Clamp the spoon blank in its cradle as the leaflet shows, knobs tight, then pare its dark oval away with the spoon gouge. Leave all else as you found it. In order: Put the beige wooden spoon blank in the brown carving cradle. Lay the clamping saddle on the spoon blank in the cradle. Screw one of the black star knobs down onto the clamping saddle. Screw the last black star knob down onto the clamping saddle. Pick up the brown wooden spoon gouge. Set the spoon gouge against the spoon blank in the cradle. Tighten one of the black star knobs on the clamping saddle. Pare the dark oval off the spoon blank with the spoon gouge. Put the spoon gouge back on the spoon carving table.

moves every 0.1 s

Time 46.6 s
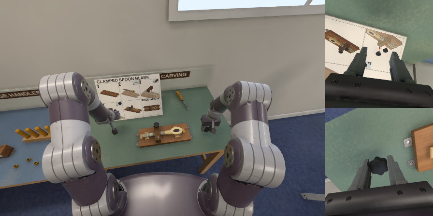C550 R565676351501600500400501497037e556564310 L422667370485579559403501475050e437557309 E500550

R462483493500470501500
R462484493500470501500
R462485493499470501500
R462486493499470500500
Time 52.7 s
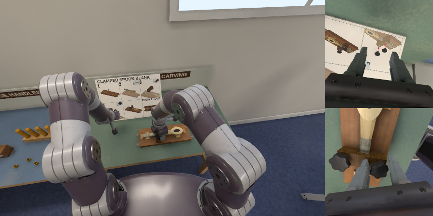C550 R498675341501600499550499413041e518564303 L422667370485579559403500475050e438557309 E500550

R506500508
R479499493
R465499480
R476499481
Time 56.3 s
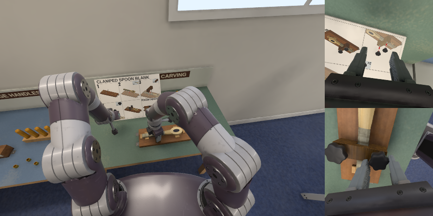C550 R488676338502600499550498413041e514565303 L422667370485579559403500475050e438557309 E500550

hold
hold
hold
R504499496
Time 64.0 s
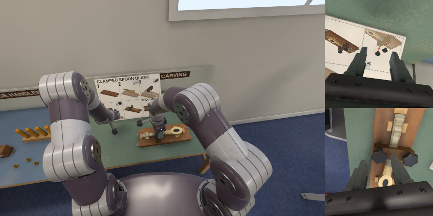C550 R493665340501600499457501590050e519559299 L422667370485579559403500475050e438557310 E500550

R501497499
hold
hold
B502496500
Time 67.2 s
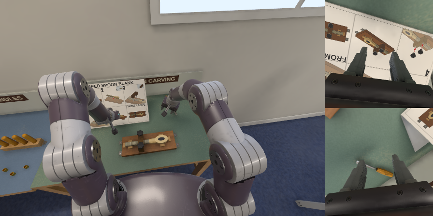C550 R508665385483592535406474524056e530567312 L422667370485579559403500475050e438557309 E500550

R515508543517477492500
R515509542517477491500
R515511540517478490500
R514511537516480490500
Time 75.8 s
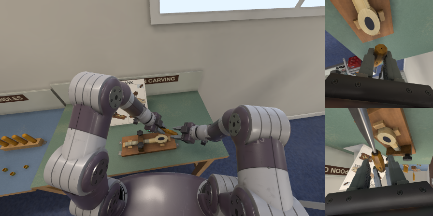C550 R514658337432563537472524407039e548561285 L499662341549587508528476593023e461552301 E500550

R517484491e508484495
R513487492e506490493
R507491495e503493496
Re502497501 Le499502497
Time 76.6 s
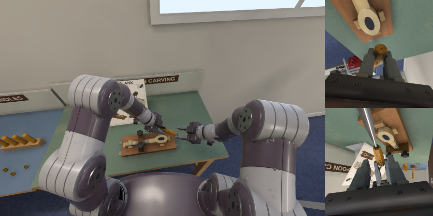C550 R519653334432564536472523407039e551555283 L499661341549587507528476593023e461553300 E500550

R493504501498495499500 L483493487497495503500
R485510504495490498500 L469492481494490507500
R477517506491485496500 L454494477490486510500
R472523508489482495500 L445499481489482512500
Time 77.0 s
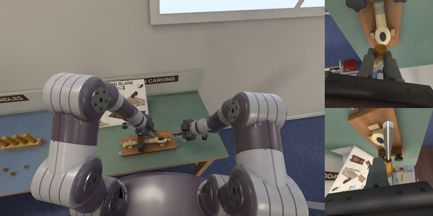C550 R511659337430569517490514402000e549558293 L484658334538592506514488598023e456547294 E500550

R471527509489481495500 L442505490490479513500
R476526507490483496500 L447507499492480512500
R483519505493488497500 L458505506494485510500
R491511502497493498500 L473502507496490508500
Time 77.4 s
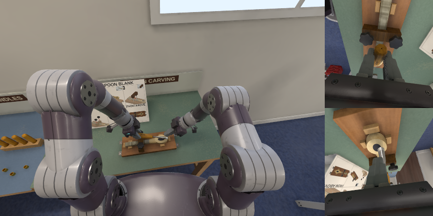C550 R503669339433574492513500401000e543567308 L464661333523597504489499599023e451545294 E500550

R497504499 L489500503
hold
R500499499500500500500
hold
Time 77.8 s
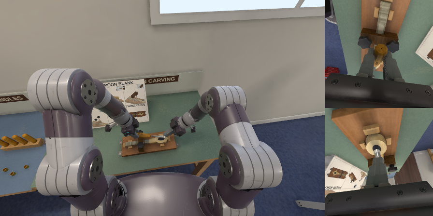C550 R502670340433574491514500401000e542568310 L462661334520598504487499599023e450545296 E500550

hold
R500499499
R500499498 L498499498
R495500497 L491500495
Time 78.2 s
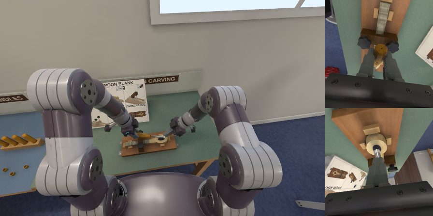C550 R502670339433574491514500401000e542568310 L461661334520598504487499599023e450545295 E500550

R488502495 L484502492
R479505493 L480504491500499500500
R474507491500500499500 L480506491
R477508491 L486506494
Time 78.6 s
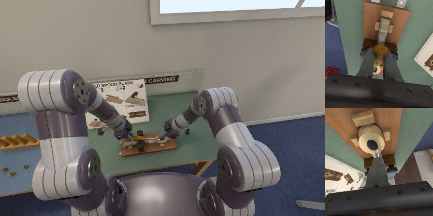C550 R492673337434575490514500401000e537570310 L454663331521598504486499599023e446545295 E500550

R483508493 L494505497500500500500
R491508496 L499503499
R498508498
R501507499
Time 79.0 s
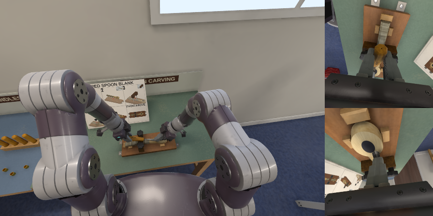C550 R489677335434574490514500401000e534573310 L453664331521598503487499599023e445546296 E500550

R501505500
hold
hold
hold
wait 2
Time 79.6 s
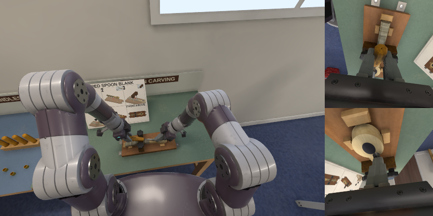C550 R489677336434574491514500401000e534573311 L453664331521598504486499599023e445546296 E500550

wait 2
R500503499
R502504499 L504499499
R516505501 L517499501
R529505503 L531500503
R525504502 L527500503
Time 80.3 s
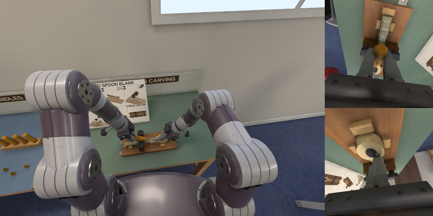C550 R496677337434574491514500401000e539574312 L459664332520598504486498599023e450546297 E500550

R511502501 L514500502
R502496500 L505498500
R499490499 L502496499
R499490499
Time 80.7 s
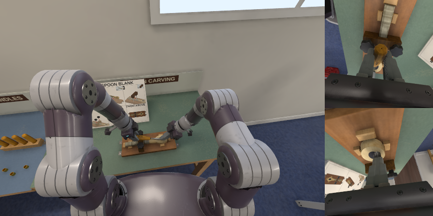C550 R498675337434574490514500401000e540572311 L462664332521598503487499599023e450546296 E500550

hold
L500498499
hold
R500499499
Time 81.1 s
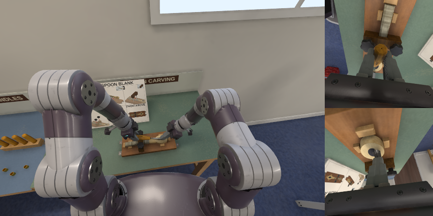C550 R498674337434575491514500401000e539571310 L462663332521598504487499599023e450545296 E500550

hold
R501496498 L498498499
R502492499501499499500 L494495498
R498487497501495496540 L487489501500499500500
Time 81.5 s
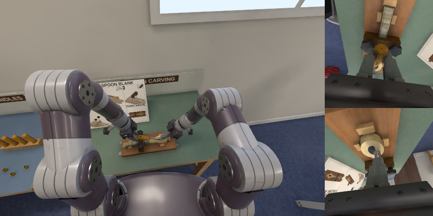C550 R498672337435576490515500401000e539570309 L460662332521598504486499599023e449545295 E500550

R491484494502490492540 L479484508
R483483491504484489540 L473481520500499500500
R477485489506479486520 L472480533500499500500
R473488488508477484500 L474482542
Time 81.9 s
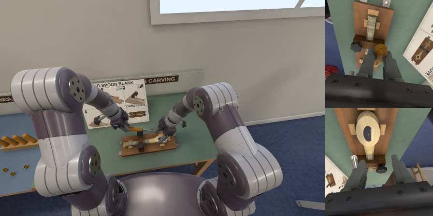C550 R490666333455587481541502409054e532562305 L449654343521598504485500599023e445544295 E500550

R471490488509477484500 L478487546
R471491488510477485500 L482493540501501501500
R471493488511477486500 L488497528
R472497488512478487500 L494499515501501500500
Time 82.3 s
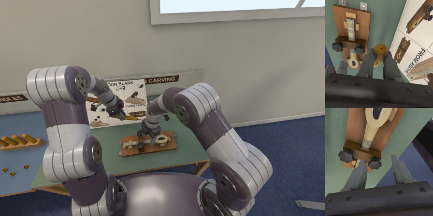C550 R478663328483597485570501428054e518558298 L442651358521598503486500599023e441549303 E500550

R471501489513478488500 L498499506
R475504491512481490500
R481505493510486493500
R489504496506492496500
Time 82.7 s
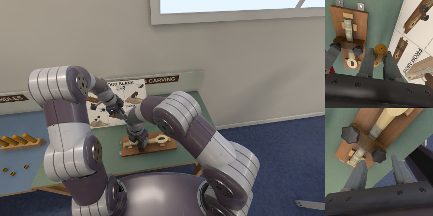C550 R468665325499600499585500448054e507560293 L441651359521598504487499599023e441550305 E500550

R496501498
R500499499501499500500
hold
R501499499500500500500
hold
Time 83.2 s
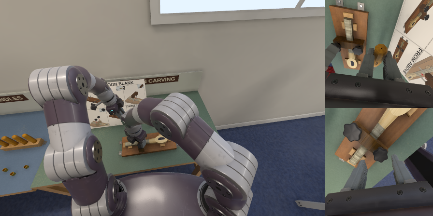C550 R467665325500600500586500449054e505561292 L441651359521598504487499599023e441550305 E500550

hold
hold
R502499499
R503500499 L502498498
hold
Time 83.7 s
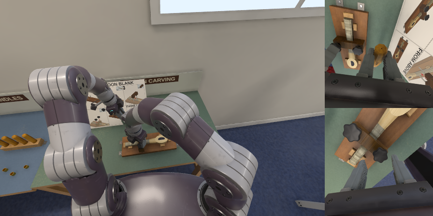C550 R467665325500600500586500449054e505561292 L442651359521598504487499599023e441550305 E500550

hold
hold
R502506499
R503513499
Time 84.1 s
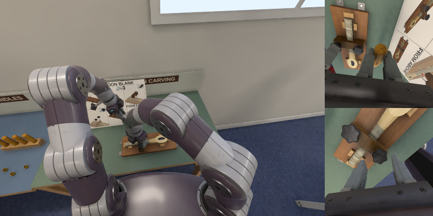C550 R468667325500600500586500449054e505561292 L442651359521598504487499599023e441550305 E500550

R504518499
R503520498
R502516499
R502510499
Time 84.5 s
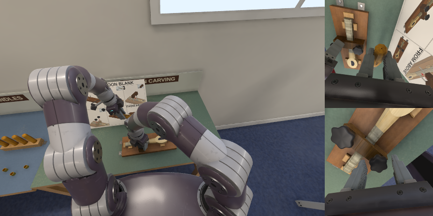C550 R468675325500600500586500449054e503566294 L442651359521598504487499599023e441550305 E500550

R501504499
R501500499500500500460
R501499499500500500460
R501499499500500500460
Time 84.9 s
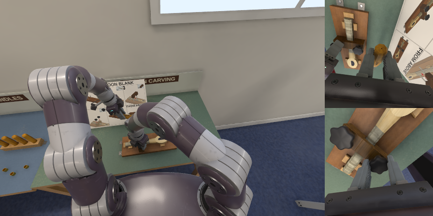C550 R468675325500600500586500449037e503566295 L442651359521598504487499599023e441550304 E500550

R502499498500500500490
R502499498500503500490
R502499498499522500490
R502499498500542500500
R502499498500551500500
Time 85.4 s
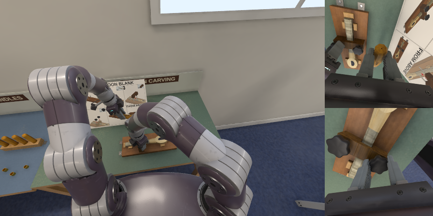C550 R468675325500600500566500425037e503566295 L442651359521598504487499599023e441549304 E500550

R502499498500552500500
R502499498500553500500
R502499498500553500500
R502499498500554500500
